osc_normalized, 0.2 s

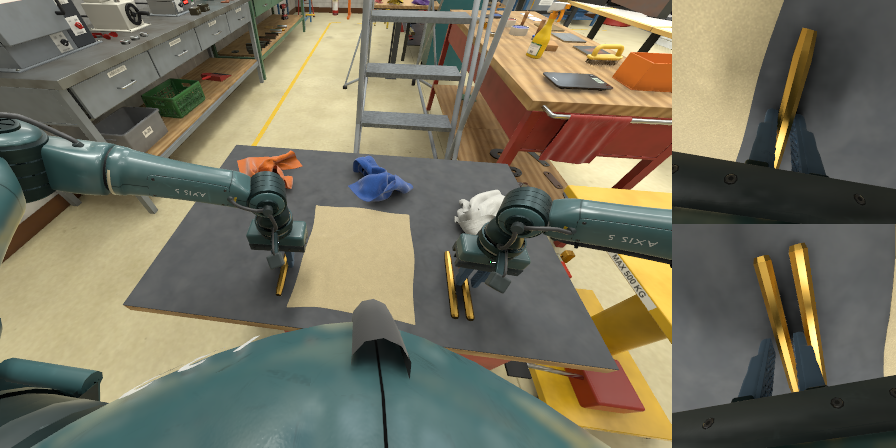R 401 -237 825, 0 1 -100, 6 100 1, 20. L 406 166 812, 1 1 -100, -6 100 1, 14. Base. Head 7 49. Camera 107 10 1306, 65 8 -75, 13 -99 0

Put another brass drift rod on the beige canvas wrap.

[0.000, 0.004, 0.040, 0.000, 0.000, 0.000, -0.10, 0.000, 0.000, 0.000, 0.000, 0.000, 0.000, 0.82, 0.000, 0.000, 0.000, 0.000, 0.000]
